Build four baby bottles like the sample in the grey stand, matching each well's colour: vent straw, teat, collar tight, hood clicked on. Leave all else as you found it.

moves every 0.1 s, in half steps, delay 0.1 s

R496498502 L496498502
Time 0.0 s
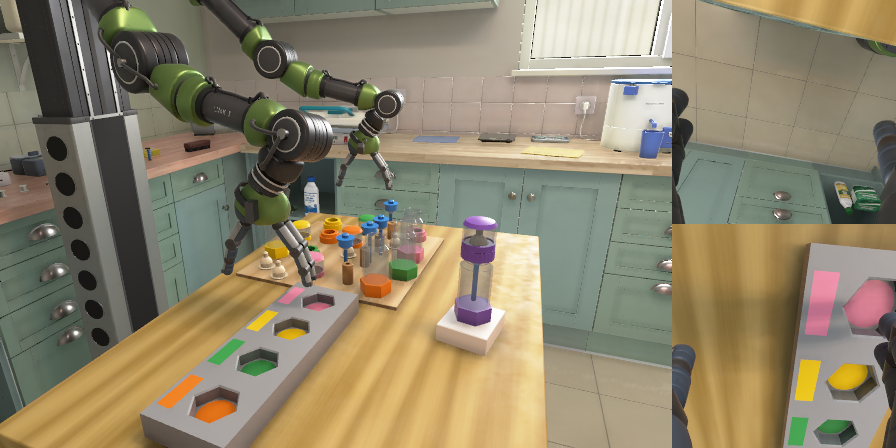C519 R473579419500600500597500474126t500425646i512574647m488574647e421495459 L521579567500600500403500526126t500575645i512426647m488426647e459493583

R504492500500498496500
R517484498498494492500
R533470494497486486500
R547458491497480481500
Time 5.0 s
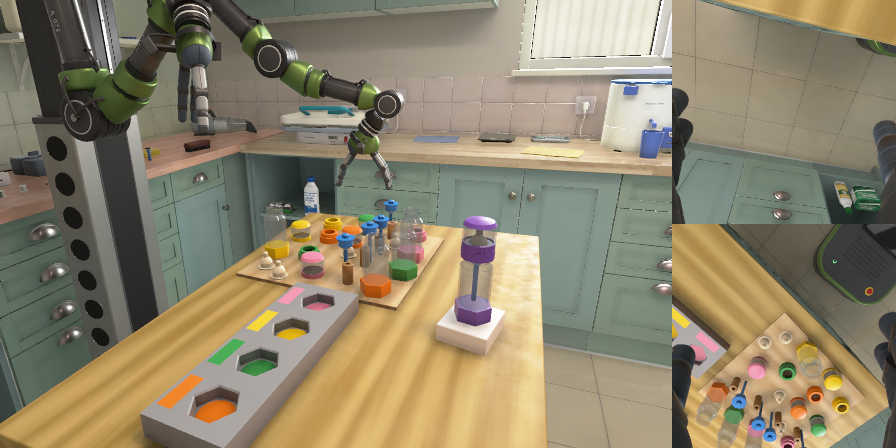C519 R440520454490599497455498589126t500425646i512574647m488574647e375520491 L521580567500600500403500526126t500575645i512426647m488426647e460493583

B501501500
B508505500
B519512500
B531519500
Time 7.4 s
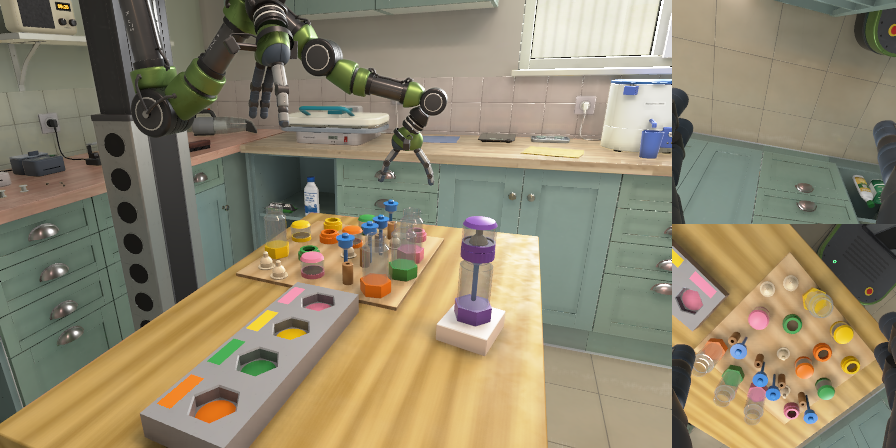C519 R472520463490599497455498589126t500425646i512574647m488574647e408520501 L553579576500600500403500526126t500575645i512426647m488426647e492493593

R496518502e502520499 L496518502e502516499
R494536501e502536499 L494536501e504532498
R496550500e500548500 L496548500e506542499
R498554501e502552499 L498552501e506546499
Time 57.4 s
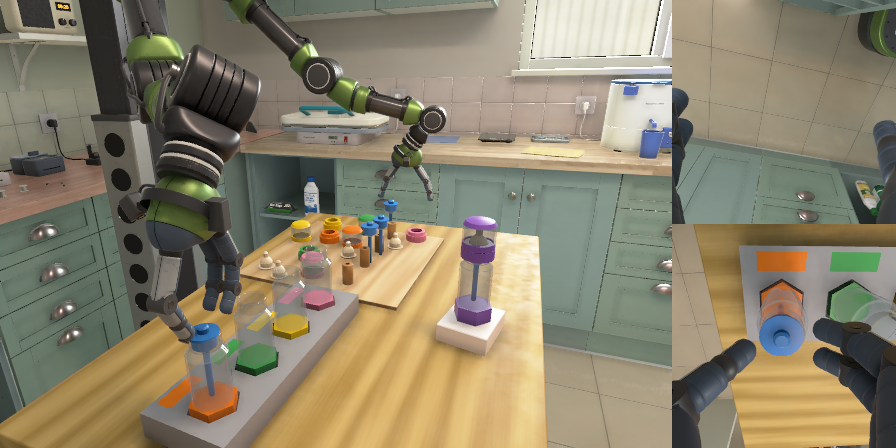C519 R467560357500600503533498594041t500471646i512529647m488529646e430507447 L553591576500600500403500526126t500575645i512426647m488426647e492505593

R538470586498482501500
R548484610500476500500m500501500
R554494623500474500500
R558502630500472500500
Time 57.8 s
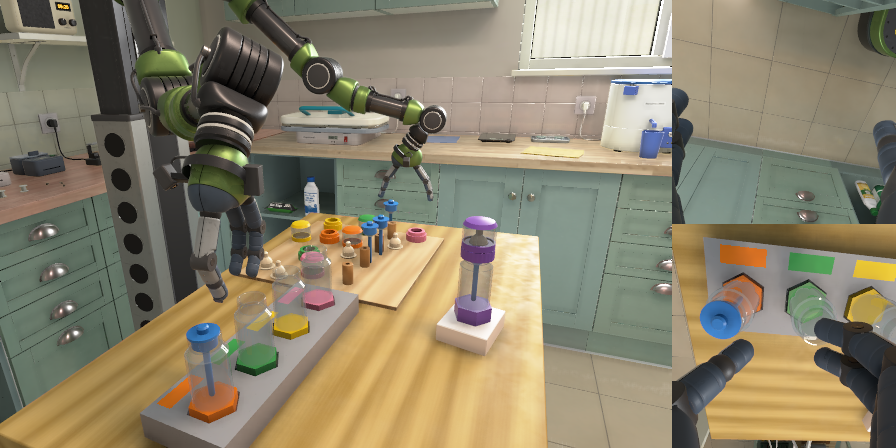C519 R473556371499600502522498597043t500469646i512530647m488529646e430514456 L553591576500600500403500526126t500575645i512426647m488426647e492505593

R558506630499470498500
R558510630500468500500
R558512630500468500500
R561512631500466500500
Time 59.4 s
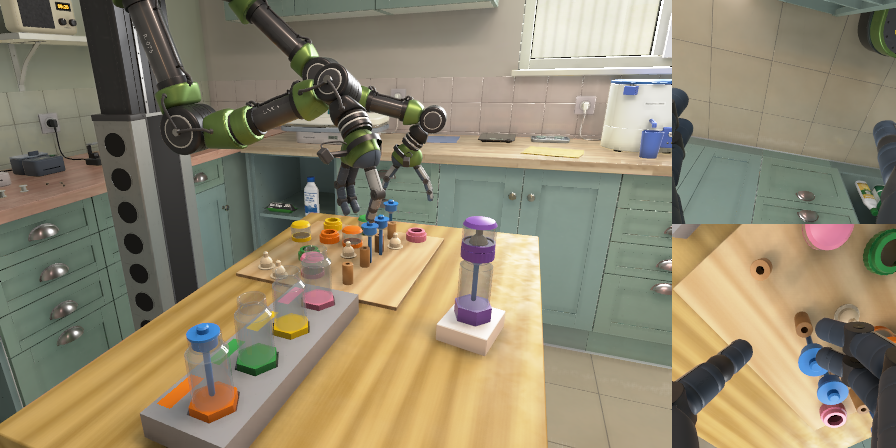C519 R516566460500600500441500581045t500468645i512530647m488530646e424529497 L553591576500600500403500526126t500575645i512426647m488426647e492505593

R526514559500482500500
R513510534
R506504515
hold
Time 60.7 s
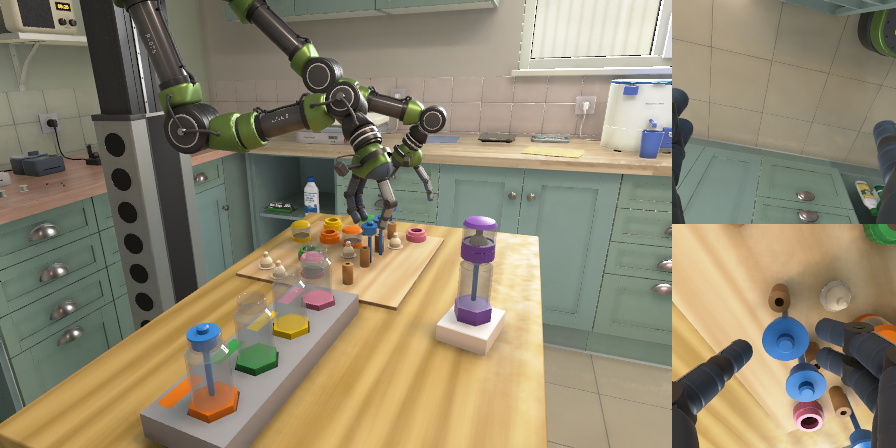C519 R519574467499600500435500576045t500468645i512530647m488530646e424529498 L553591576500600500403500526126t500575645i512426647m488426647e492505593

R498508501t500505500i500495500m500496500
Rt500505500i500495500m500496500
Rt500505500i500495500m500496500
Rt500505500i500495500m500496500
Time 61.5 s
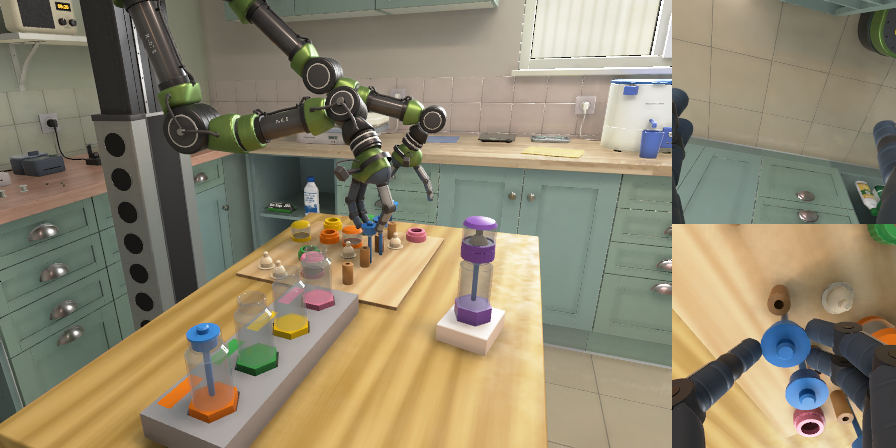C519 R519575467500600500435500576031t500475646i512523647m488522647e424529498 L553591576500600500403500526126t500575645i512426647m488426647e492505593

R497482499t500509498i500494499m500498499
R497462499t500507498m500497498
R497440499i500493498m500495498
R494422492500502500500
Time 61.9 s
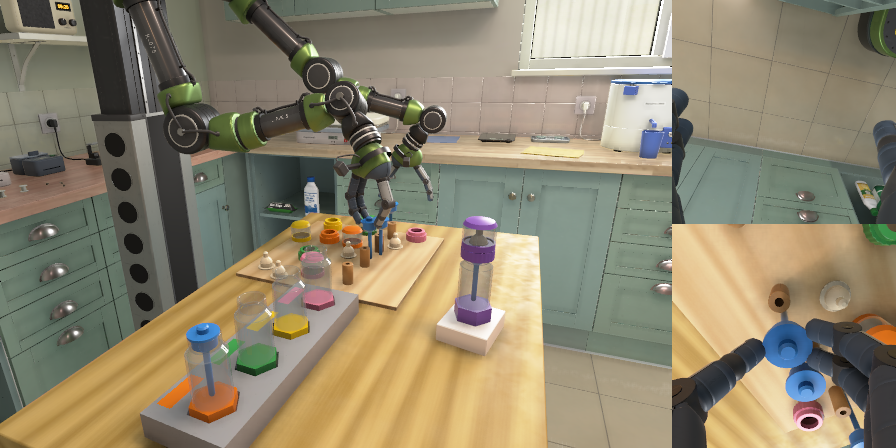C519 R519570467500600500435500576028t500478645i512523647m488523646e424529498 L553591576500600500403500526126t500575645i512426647m488426647e492505593

R487408480500504500500
R479406459500510500500t500506498
R468410438500516500500
R458420418500520500500t500507498
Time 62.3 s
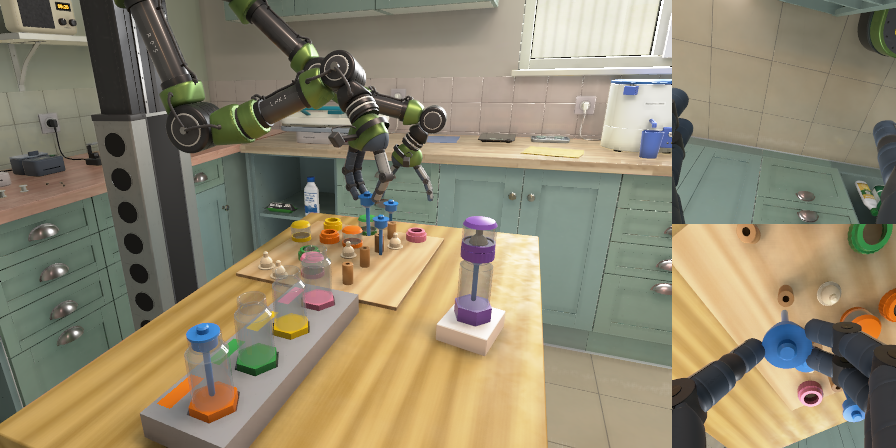C519 R517555462500600500439500579028t500478645i512523647m488523646e426528496 L553592576500600500403500526126t500575645i512426647m488426647e492505593

R451430401502524499500i500493498
R445442389501528502500m500495499
R441454382501530502500
R439464378501532502500t500508498i500492498
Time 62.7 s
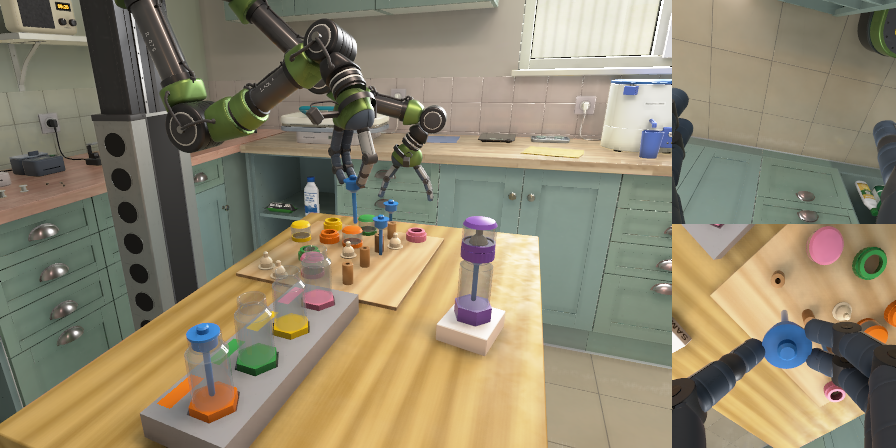C519 R508545444500600501452499588028t500478645i512523647m488523646e428527490 L553591576500600500403500526126t500575645i512426647m488426647e492505593

R439470378500530500500m500494499
R438474379500530500500
R438474379498530501500
R437474377499530503500
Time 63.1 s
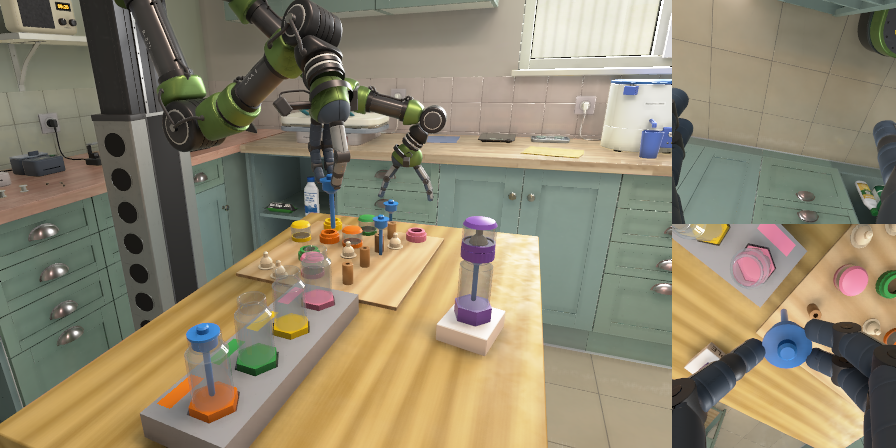C519 R498540423500600501468499595028t500478645i512523647m488523646e429525482 L553591576500600500403500526126t500575645i512426647m488426647e492505593

R438474376501528502500
R438476376500528500500
R438478376500528500500
R439482378498526501500
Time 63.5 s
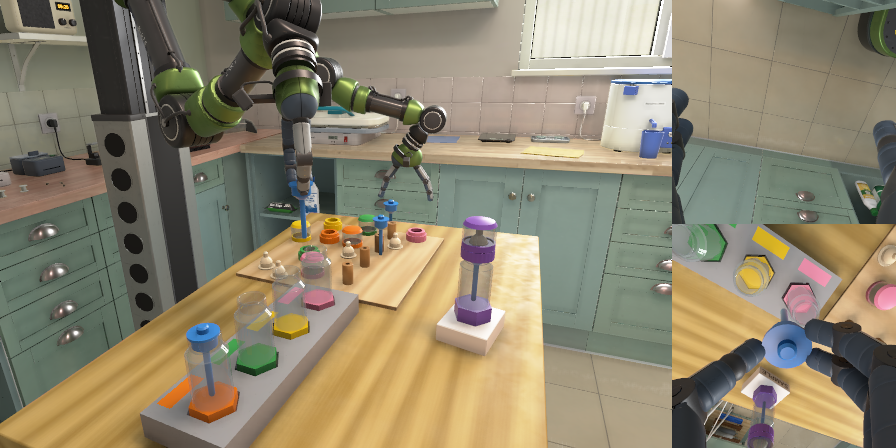C519 R488536401500600502485498599028t500478645i512523647m488523646e431521471 L553591576500600500403500526126t500575645i512426647m488426647e492505593

R440490380498524501500
R443502390500522500500
R450516404500518500500
R461528428500514500500
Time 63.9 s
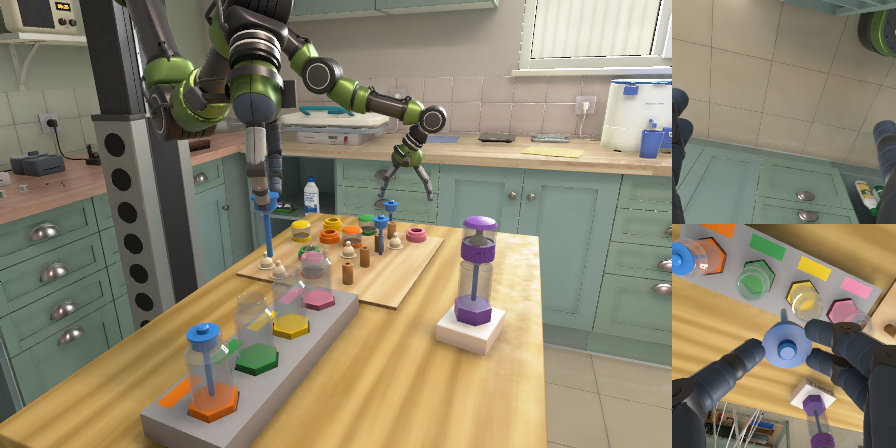C519 R480536384500600503497497600028t500478645i512523647m488523646e431517463 L553591576500600500403500526126t500575645i512426647m488426647e492505593

R474534455
R486532478497506499500
hold
hold
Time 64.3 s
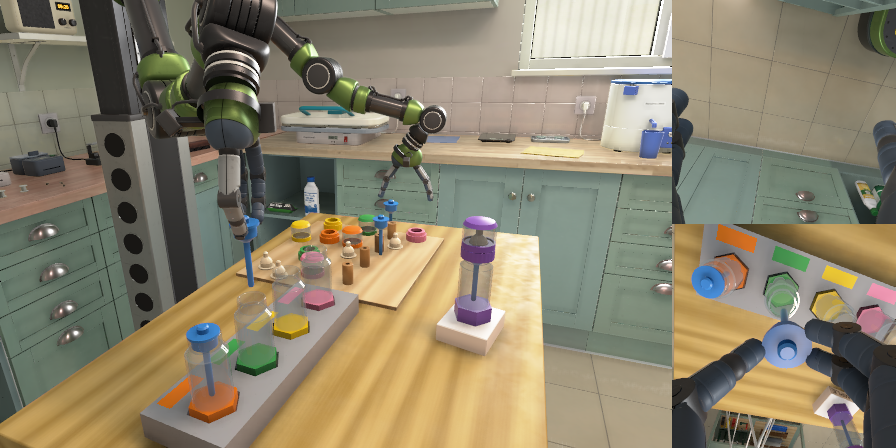C519 R476542375500600503502497600028t500478645i512523647m488523646e430515458 L553591576500600500403500526126t500575645i512426647m488426647e492505593

R497500504
hold
hold
R498510501501500502500
R498524501
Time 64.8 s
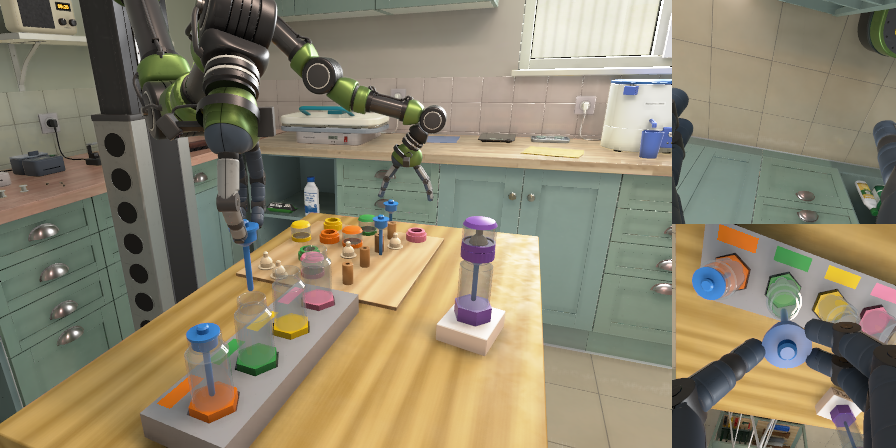C519 R475542375500600502503498600028t500478645i512523647m488523646e429516459 L553591576500600500403500526126t500575645i512426647m488426647e492505593

R499544503502500504500
R499558503
R499568503
R499570503
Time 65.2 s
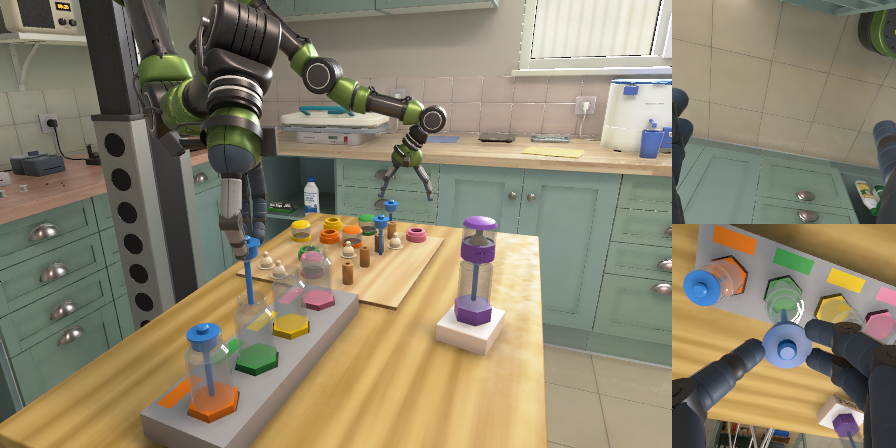C519 R475549375499600503503497600028t500478645i512523647m488523646e429516460 L553591576500600500403500526126t500575645i512426647m488426647e492505593

R499562503
R499552503
R497540504
R497530504
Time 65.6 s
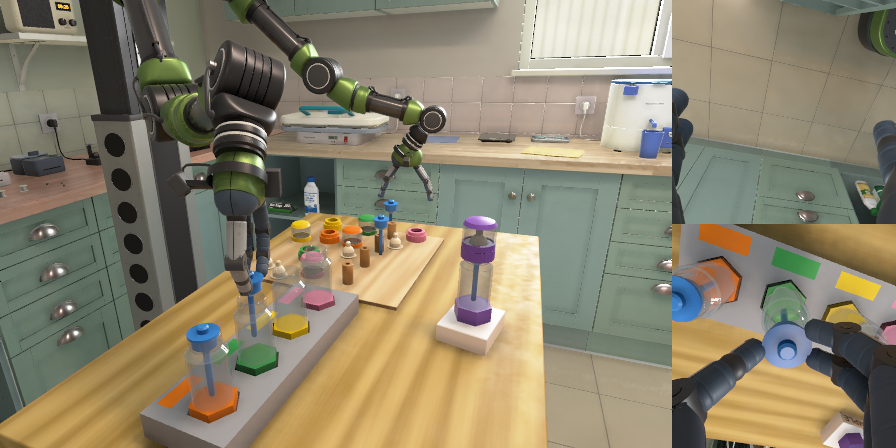C519 R476560375498600503503497600028t500478645i512523647m488523646e428517461 L553591576500600500403500526126t500575645i512426647m488426647e492505593

R497520504
R499512503
hold
hold
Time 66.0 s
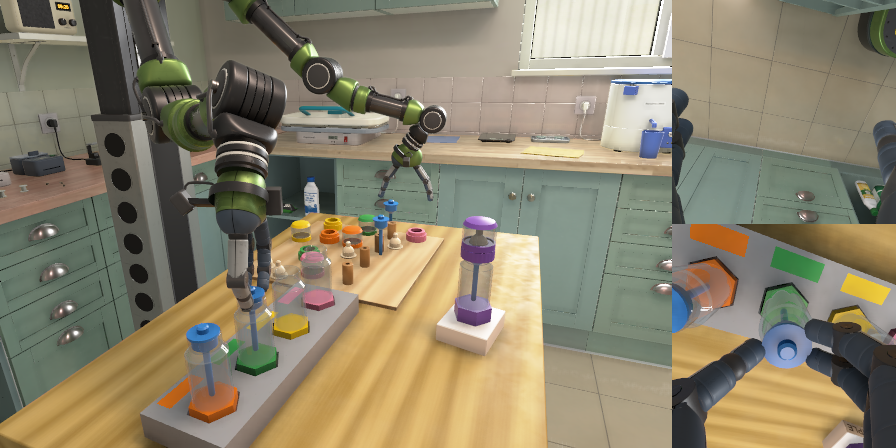C519 R476565375498600503503497600027t500478645i512523647m488523646e428518462 L553591576500600500403500526126t500575645i512426647m488426647e492505593

hold
Rt500506498i500494498m500495498
R498496501t500502500i500498500m500498500
Rt500499500i500501500m500501500
R496492502t500498500i500502500m500502500
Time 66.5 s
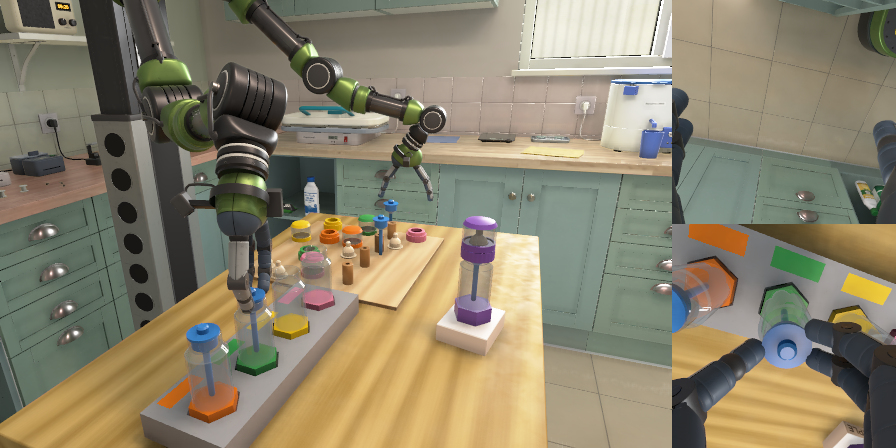C519 R476565375498600503503497600029t500477645i512523647m488523646e428518462 L553591576500600500403500526126t500575645i512426647m488426647e492505593

R497484504t500497500i500503500m500504500
R498474505t500496500i500504500m500504500
R506464515500498500500t500494500i500505500m500505500
R512458528500496500500
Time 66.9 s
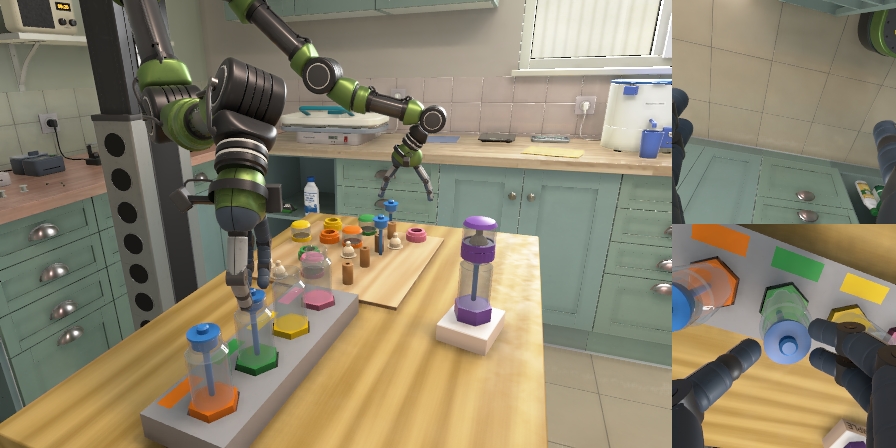C519 R476562375499600503503497600036t500473645i512527647m488527647e428518462 L553591576500600500403500526126t500575645i512426647m488426647e492505593

R522462552500494500500
R534470575499490498500
R543480597499488498500
R552490613500484500500
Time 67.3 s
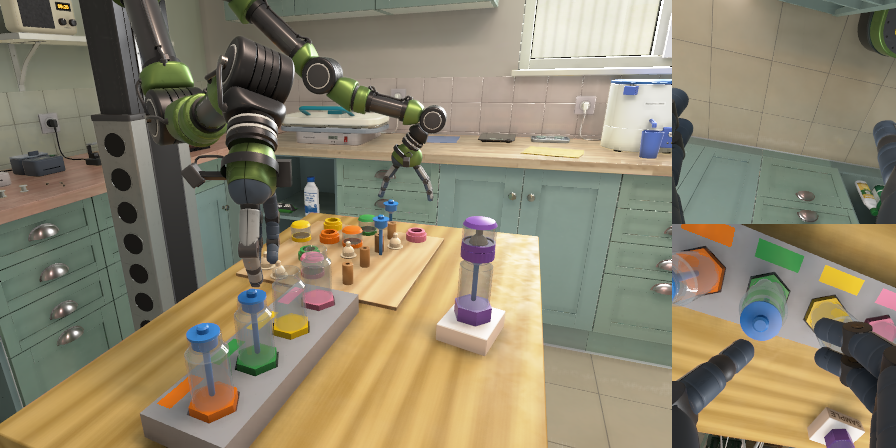C519 R480557384499600503498497600043t500469645i512530647m488530646e428521468 L553591576500600500403500526126t500575645i512426647m488426647e492505593

R555500620500484500500
R558506621500482500500
R556510622500480500500
R556512622500480500500
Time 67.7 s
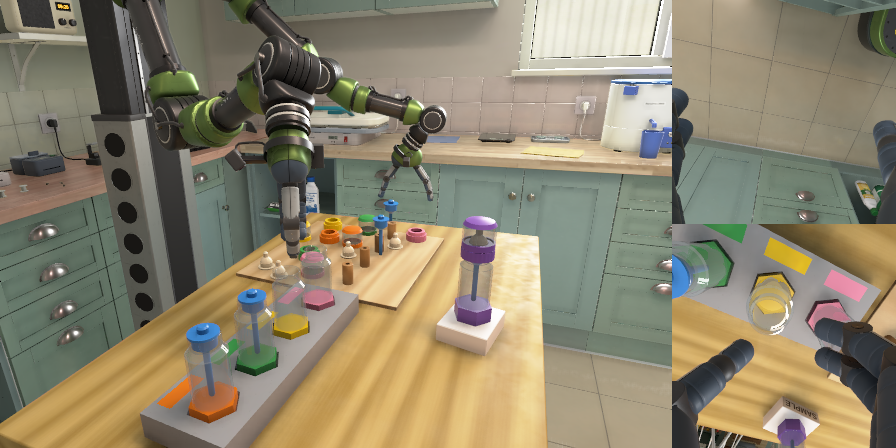C519 R489557401499600502490498599043t500469645i512530647m488530646e427524476 L553591576500600500403500526126t500575645i512426647m488426647e492505593

R556512622499480498500
R558512621499480498500t500499500i500501500m500501500
R556514622499478498500
R556514622502478499500
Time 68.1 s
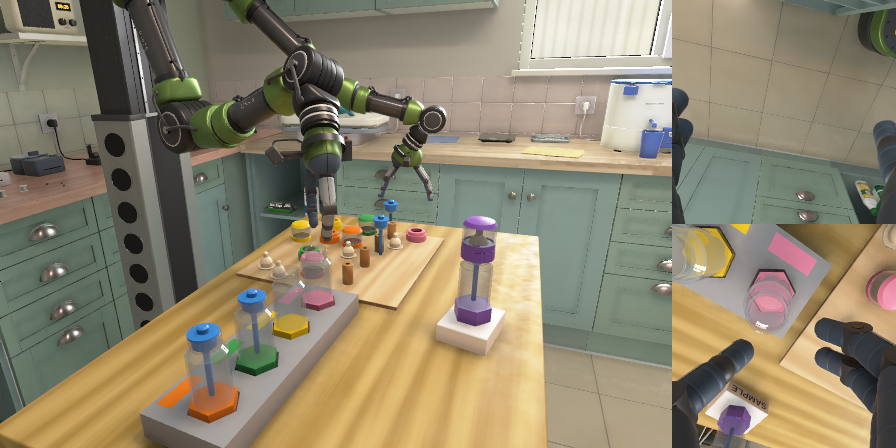C519 R500559424499600501477499597044t500469645i512530647m488530646e426527487 L553591576500600500403500526126t500575645i512426647m488426647e492505593

R556514622502476499500
R558512621501476497500
R555514620499476498500
R555514620499478498500
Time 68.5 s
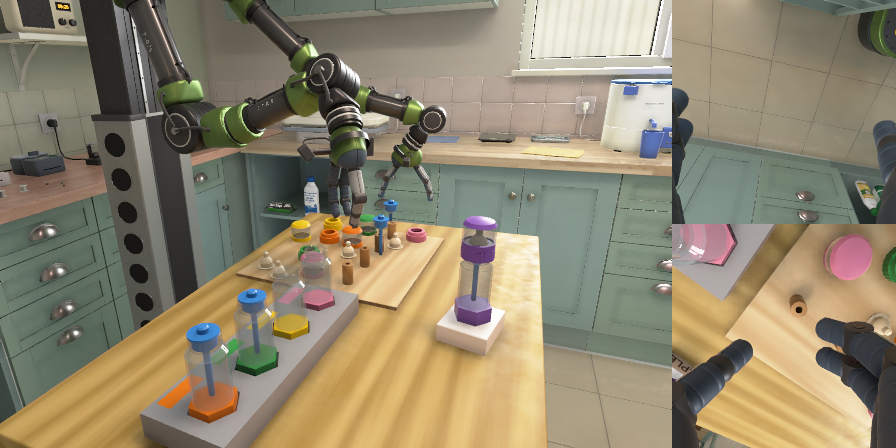C519 R509561442499600501465499594045t500469645i512531647m488530646e426528492 L553591576500600500403500526126t500575645i512426647m488426647e492505593

R554514618500478500500
R555514616502478499500
R551516607502480499500
R543516592501482497500
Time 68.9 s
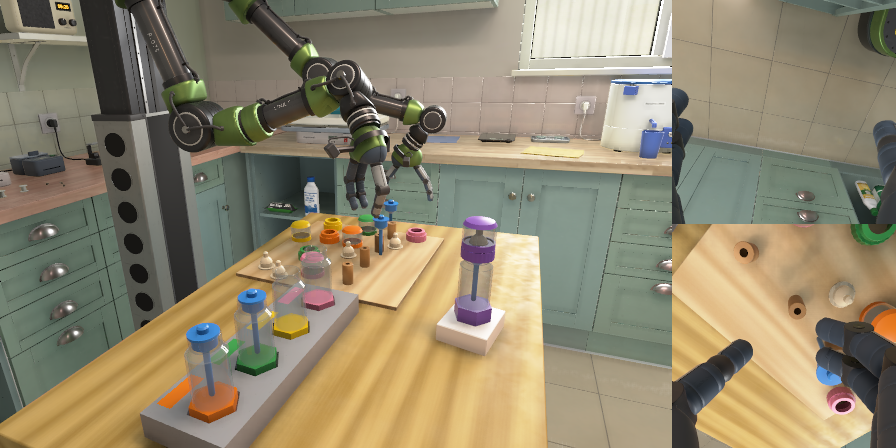C519 R520564465499600500451500587045t500469645i512531647m488530646e429528498 L553591576500600500403500526126t500575645i512426647m488426647e492505593

R532516571501486497500
R522514552
R512510532500494500500
R504504516500498500500
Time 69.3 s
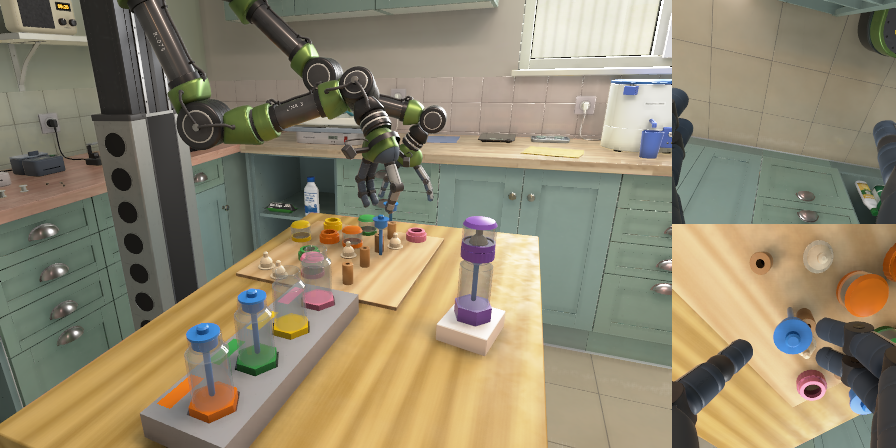C519 R525567477500600500445500584045t500469645i512531647m488530646e431527500 L553592576500600500403500526126t500575645i512426647m488426647e492505593

hold
hold
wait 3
R496500497
hold
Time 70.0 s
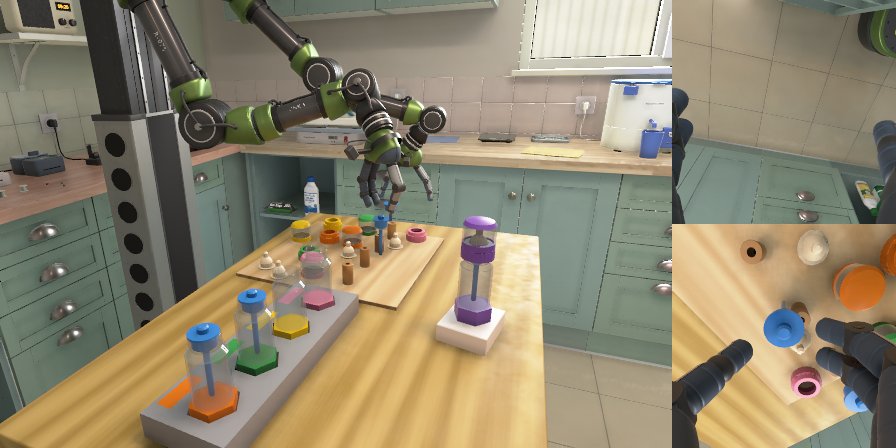C519 R526568478500600500445500583045t500469645i512531647m488530646e431527500 L553591576500600500403500526126t500575645i512426647m488426647e492505593

hold
hold
hold
R497508499
R497518499
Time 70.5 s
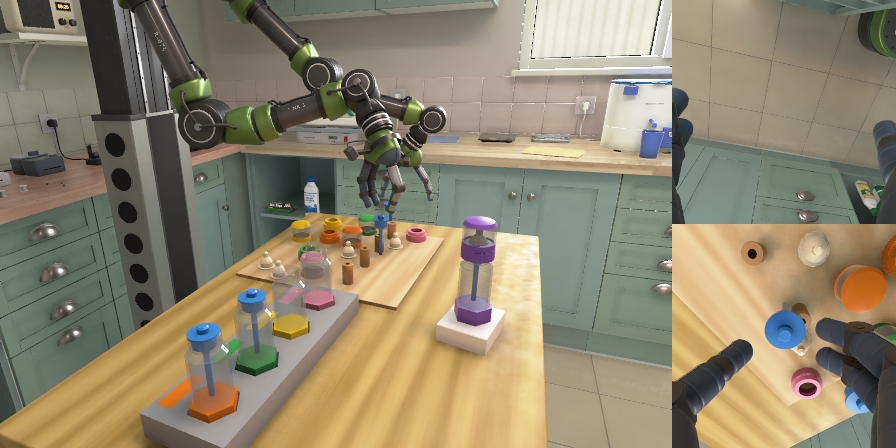C519 R526568477500600500445500583045t500469645i512531647m488530646e431527500 L553591576500600500403500526126t500575645i512426647m488426647e492505593

R497526499
R498530501
R498528501
R498522501t500504500i500495500m500496500
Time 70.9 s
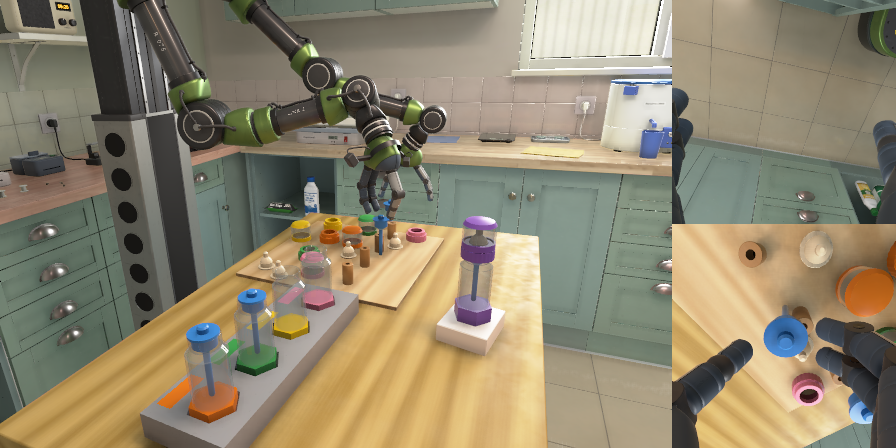C519 R526572477500600500445500583045t500469645i512531647m488530646e430527500 L553591576500600500403500526126t500575645i512426647m488426647e492505593

R498514501t500505500i500494500m500495500
R497508499t500505500
Rt500505500i500494500m500495500
Rt500505500i500494500m500495500
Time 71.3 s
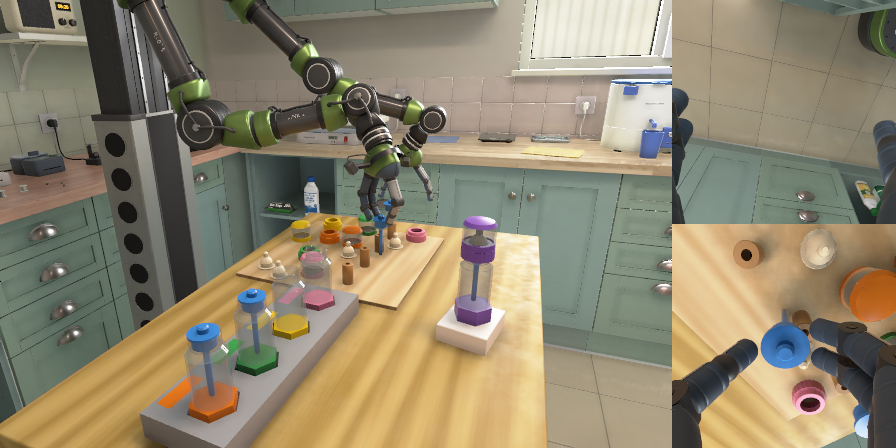C519 R526575477500600500444500583035t500473645i512525647m488526646e430527500 L553591576500600500403500526126t500575645i512426647m488426647e492505593

R498500501t500505500i500494500m500495500
Rt500501500i500494499m500495500
Rt500503499i500497499m500499499
Rt500506498i500496498m500497499
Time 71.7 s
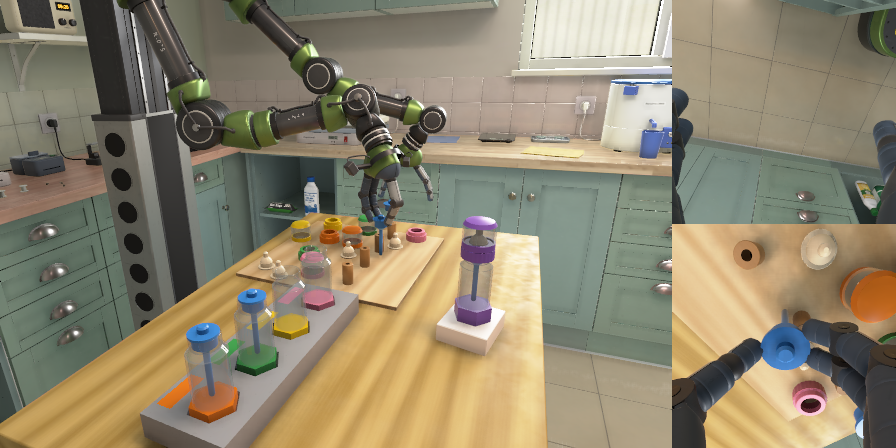C519 R526575477500600500445500583029t500476646i512521647m488523647e430527500 L553591576500600500403500526126t500575645i512426647m488426647e492505593

R498492501t500510497i500494498m500495498
R497480499
R495462491i500493498m500494498
R489446479500504500500
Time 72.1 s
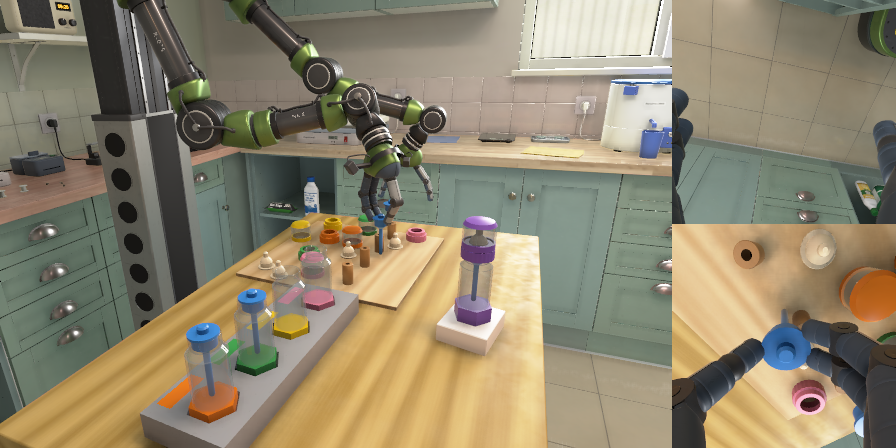C519 R526574477500600500445500583027t500477645i512521647m488522646e430527500 L553592576500600500403500526126t500575645i512426647m488426647e492505593

R476436458500510500500
R463430433500518500500
R451430410501522502500
R445434393503526501500
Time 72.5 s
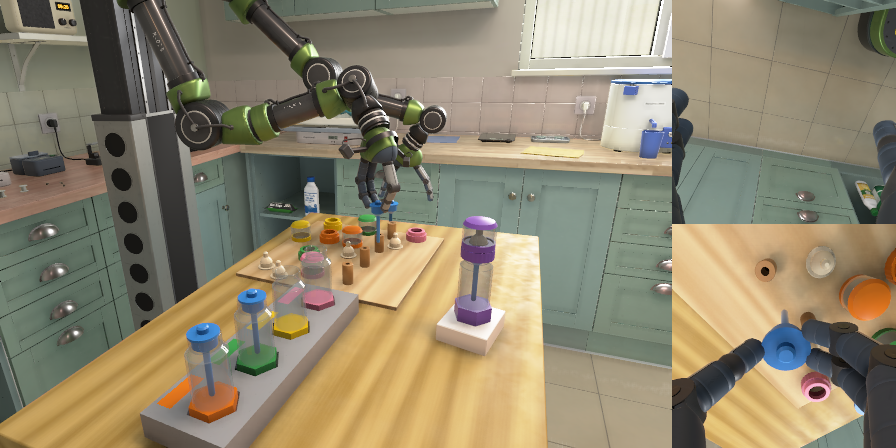C519 R523565471500600500449500586027t500477645i512521647m488522646e429527499 L553592577500600500403500526126t500575645i512426647m488426647e492505593

R440438385501528502500
R438442381500530500500
R438446379500530500500
R436448380500530500500
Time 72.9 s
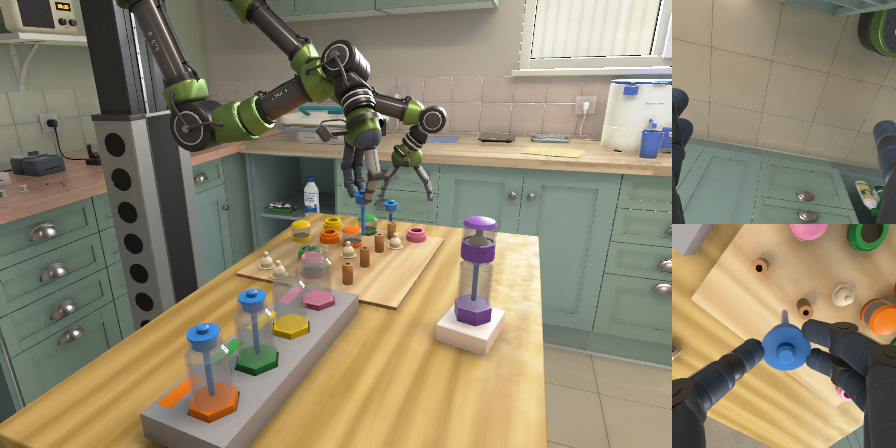C519 R512553450500600501465499594027t500477645i512521647m488522646e429527492 L553591576500600500403500526126t500575645i512426647m488426647e492505593

R436450380501530502500
R436450380501532502500
R438452379498530501500
R435454378498530501500
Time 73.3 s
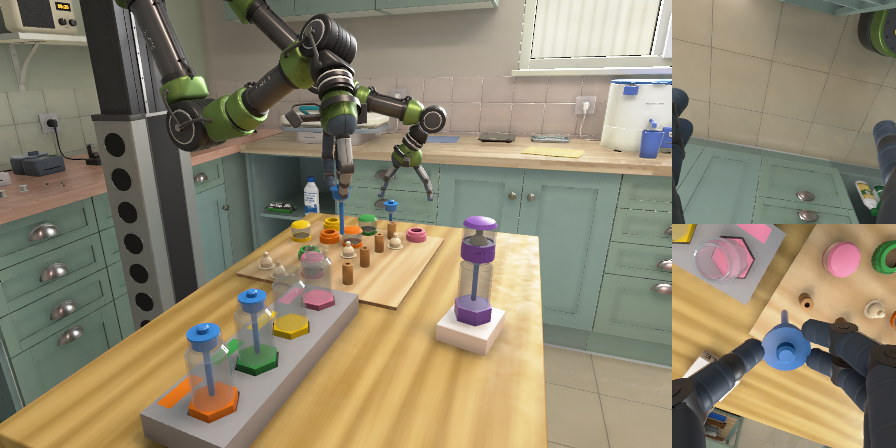C519 R503546432500600502480498598027t500477645i512521647m488522646e430525486 L553591576500600500403500526126t500575645i512426647m488426647e492505593

R437458377500530500500
R436464380500528500500
R440478389500526500500
R448494403498522501500
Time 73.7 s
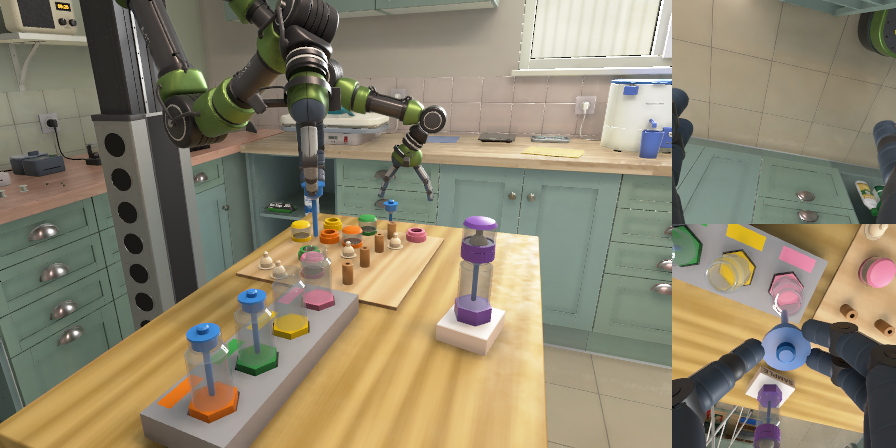C519 R492539411501600502498498600027t500477645i512521647m488522646e432522476 L553591576500600500403500526126t500575645i512426647m488426647e492505593

R459512425498518501500
R473528451
R484528474500506500500
hold
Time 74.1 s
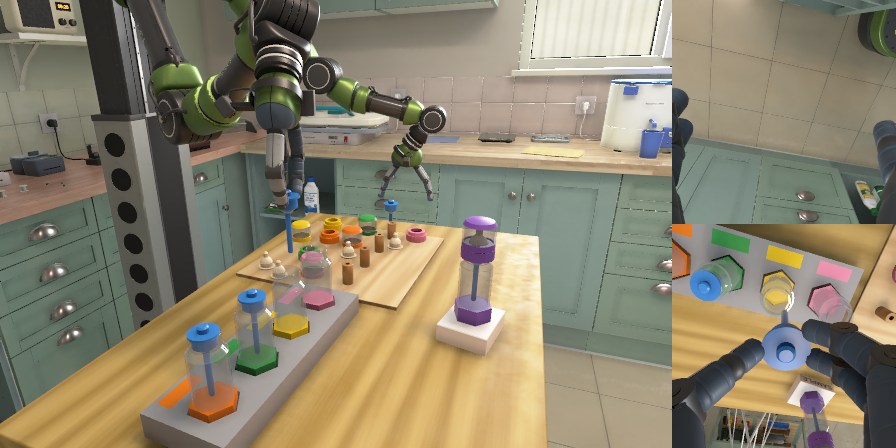C519 R485541395500600502509498600027t500477645i512521647m488522646e431520469 L553591576500600500403500526126t500575645i512426647m488426647e492505593

hold
hold
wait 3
R498498505
hold
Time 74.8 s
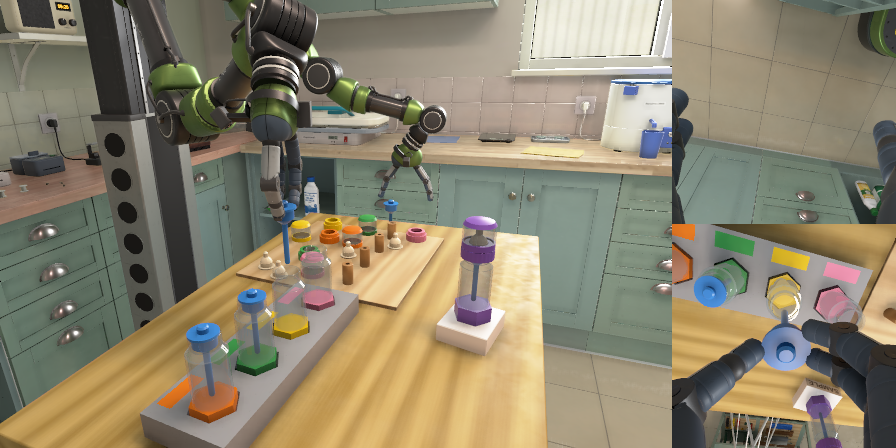C519 R484542395500600502510498599027t500477645i512521647m488522646e431520469 L553591576500600500403500526126t500575645i512426647m488426647e492505593

hold
hold
hold
R498510501498500501500
R496524502
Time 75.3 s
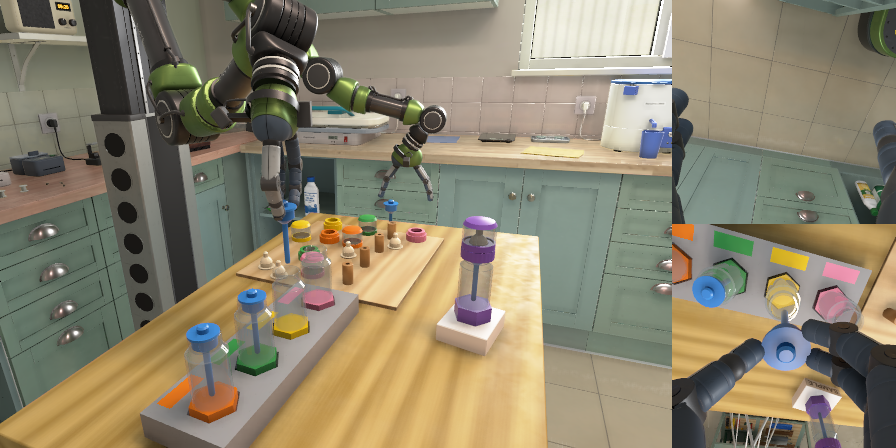C519 R484542395500600502510498599027t500477645i512521647m488522646e431520469 L553591576500600500403500526126t500575645i512426647m488426647e492505593

R497544504498500501500
R497558504498500501500
R497570504
R499570503
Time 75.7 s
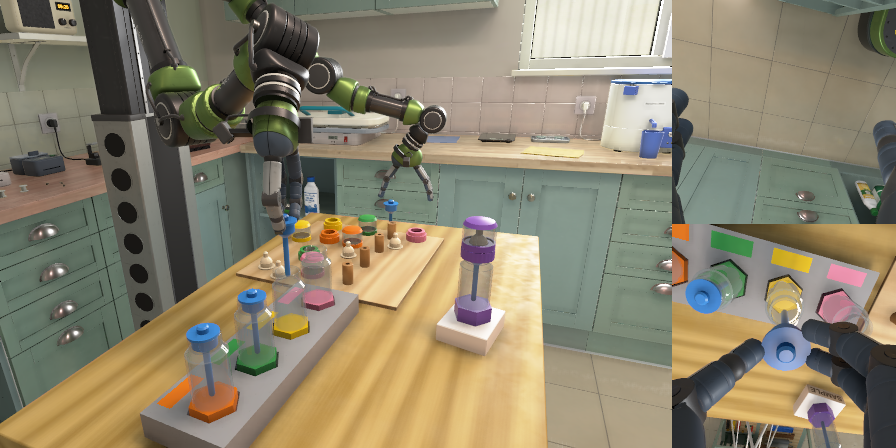C519 R484549395500600502510498599027t500477645i512521647m488522646e430521471 L553591576500600500403500526126t500575645i512426647m488426647e492505593

R499564503
R499554503
R498540501
R496530502
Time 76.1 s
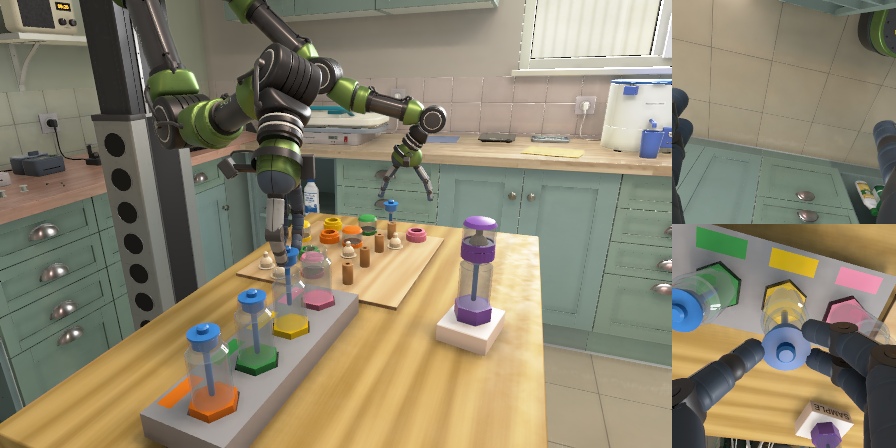C519 R484561395499600501510499599027t500477645i512521647m488522646e428523473 L553591576500600500403500526126t500575645i512426647m488426647e492505593

R496520502
R497514504
hold
hold
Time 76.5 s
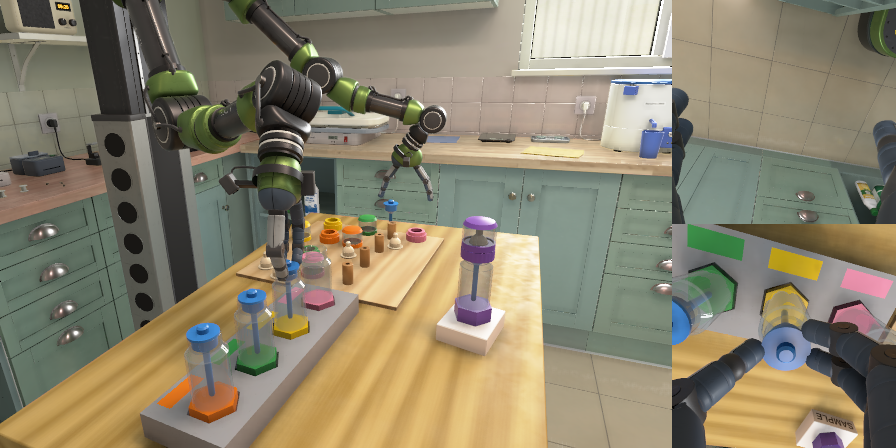C519 R484565395500600501510499599027t500477645i512521647m488522646e427523474 L553591576500600500403500526126t500575645i512426647m488426647e492505593

hold
R498498501t500506498i500495498m500495499
R498496501t500502500i500498500m500498500
R498494501t500499500i500501500m500501500
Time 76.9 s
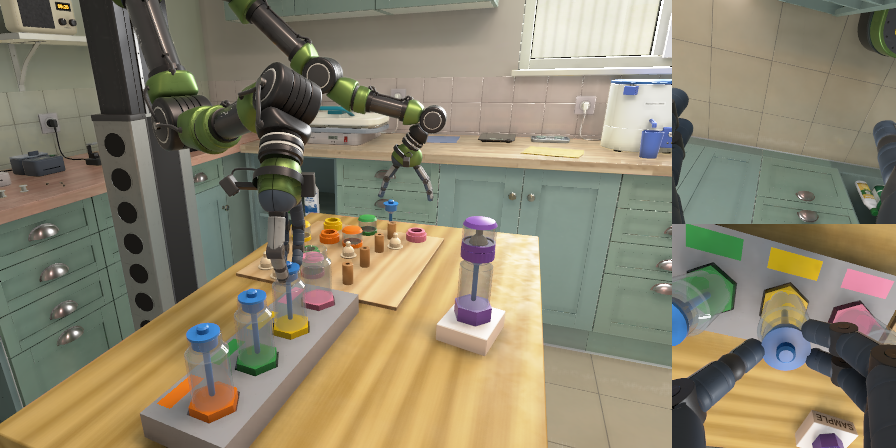C519 R484565395500600501510499599027t500477645i512521647m488523646e427523474 L553591576500600500403500526126t500575645i512426647m488426647e492505593

R498492501t500498500i500502500m500502500
R499484503t500497500i500503500m500503500
R500472504t500496500i500504500m500504500
R504462516500496500500t500495500i500507500m500505500
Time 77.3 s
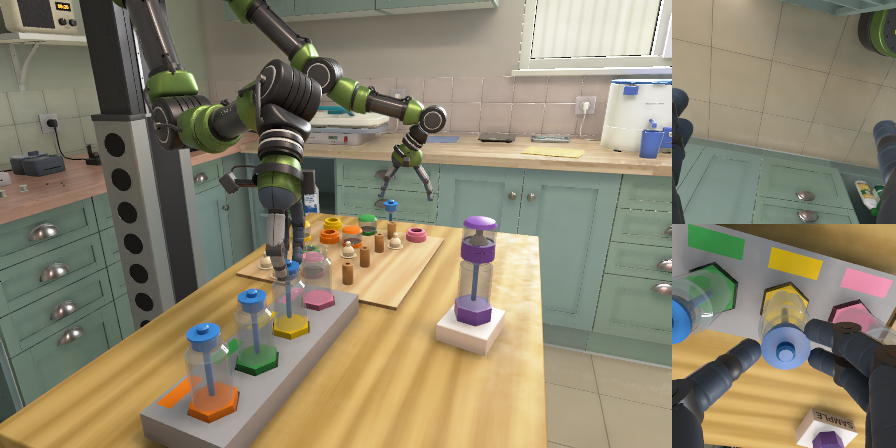C519 R484564395500600501510499599033t500474645i512523647m488525646e427523474 L553591576500600500403500526126t500575645i512426647m488426647e492505593

R512458532500494500500t500496500
R524462560500488500500
R535470585500482500500
R544482608500478500500t500499500
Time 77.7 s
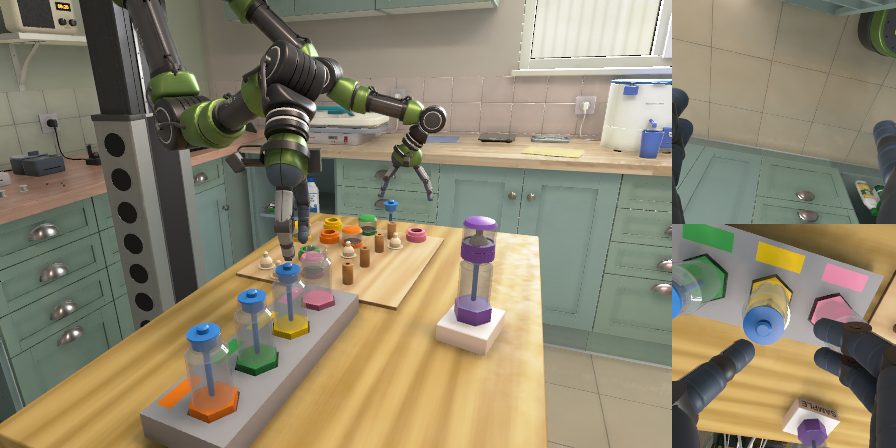C519 R488557403500600501504499600042t500470645i512530647m488529646e427524477 L553591576500600500403500526126t500575645i512426647m488426647e492505593

R551492620500474500500
R554502627500472500500
R555506629500470500500
R555510629500470500500
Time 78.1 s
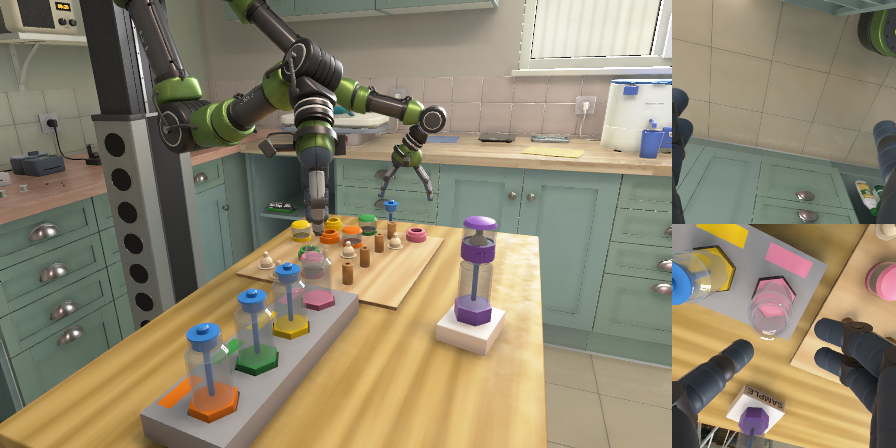C519 R496556421499600500490500600043t500469645i512530647m488529646e426526484 L553591576500600500403500526126t500575645i512426647m488426647e492505593

R555512629502468499500
R555514629502468499500
R555514629502468499500t500499500i500501500m500501500
R555514629502468499500
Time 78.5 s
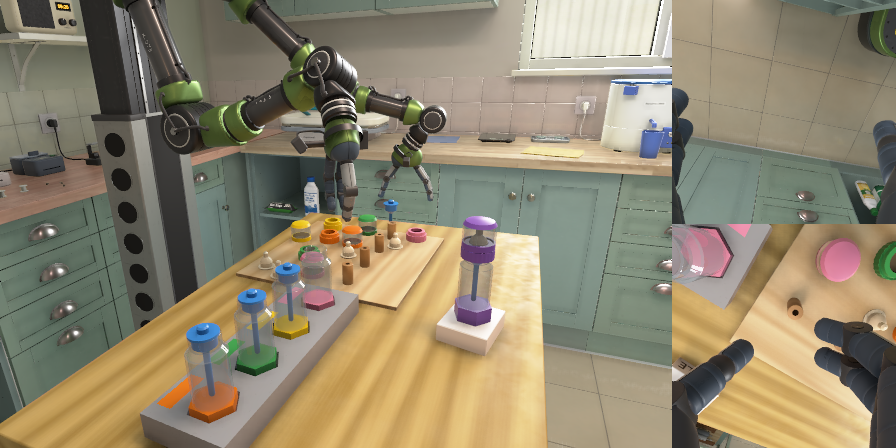C519 R506559443499600500472500596043t500469645i512530647m488529646e425528492 L553591576500600500403500526126t500575645i512426647m488426647e492505593

R555512629501468497500
R555514629499468498500m500501500
R555514629500468500500
R555512629502468499500
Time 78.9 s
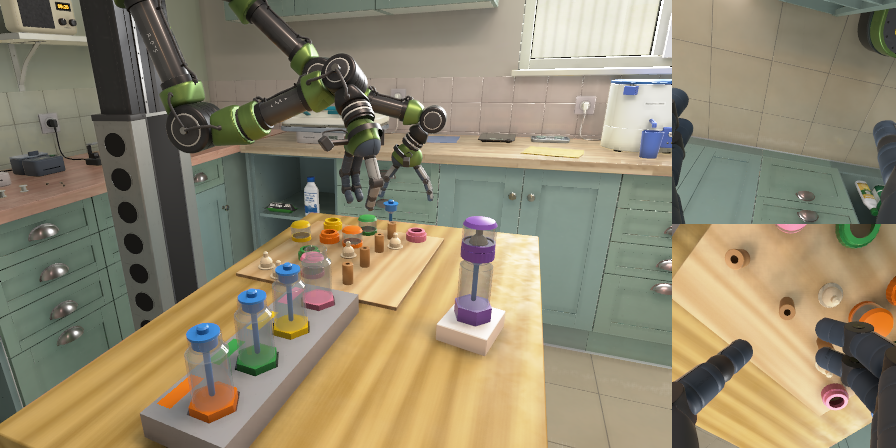C519 R516561465499600499454500589045t500468645i512530647m488530646e426528497 L553591576500600500403500526126t500575645i512426647m488426647e492505593

R555512629502468499500
R554514627502470499500
R553516624502470499500
R550516614502474499500
